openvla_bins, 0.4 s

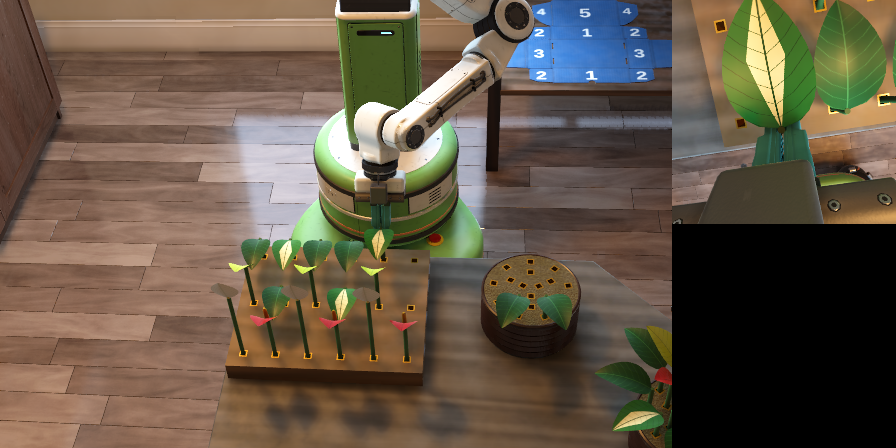R 90 15 2063, 4 91 42, -99 -2 13, 7. Base. Camera 2351, -8 -70 -71

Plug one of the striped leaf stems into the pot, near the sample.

149 109 88 125 115 116 0 128 128 128
